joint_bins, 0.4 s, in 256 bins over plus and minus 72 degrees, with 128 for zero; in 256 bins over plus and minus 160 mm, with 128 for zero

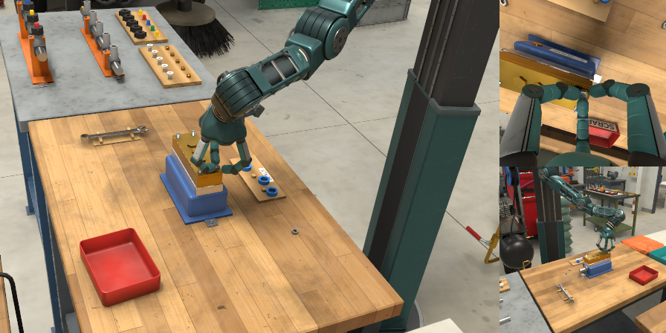R joints -46 52 35 -39 -114 -56, 485 304 118, 7 -10 -99, -9 99 -11, 14, tips 0 -13 137, 18 10 138, -11 6 137. Torso joints 812. Base. Camera 582 1321 807, -14 -82 -55, -99 10 9

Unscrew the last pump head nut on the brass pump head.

126 99 185 117 156 57 0 128 130 125 123 125 125 134 125 123 128 128 128 128
